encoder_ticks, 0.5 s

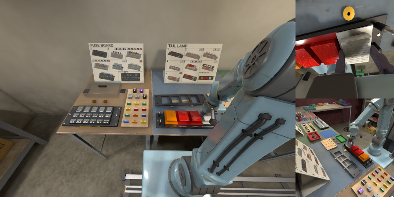R joints -4 7 -30 138 -5 43 -43, 334 -125 73, 0 1 -100, 0 -100 -1, 53. Torso joints 431. Base. Camera 18 186 576, 66 1 -76, 2 -100 0
2006,2123,1702,3616,1992,2536,1563,53,431,0,0,2048

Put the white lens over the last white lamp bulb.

2012,2128,1700,3614,1996,2535,1553,43,431,0,0,2048
